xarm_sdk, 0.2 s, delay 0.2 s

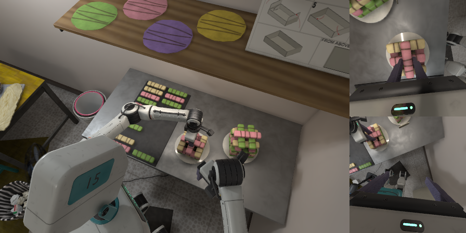R 383 -180 412, 0 0 -100, 0 -100 0, 128. L 545 109 102, 0 0 -100, -87 -49 0, 35. Base. Camera 212 -228 1175, 28 42 -86, 80 -60 -3
right.set_servo_cartesian([383.4, -179.6, 412.2, -179.8, 0.1, 0.0])
right.set_gripper_position(850)
left.set_servo_cartesian([544.8, 108.7, 102.2, 179.9, -0.2, -60.6])
left.set_gripper_position(231)
base.move(0.0, 0.0, 0.0)

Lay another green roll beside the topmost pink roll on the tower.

right.set_servo_cartesian([383.5, -179.6, 412.2, -179.8, 0.2, 0.0])
left.set_servo_cartesian([544.9, 108.7, 109.4, 179.9, -0.2, -60.6])
left.set_gripper_position(242)
base.move(-0.2, 0.0, 0.0)
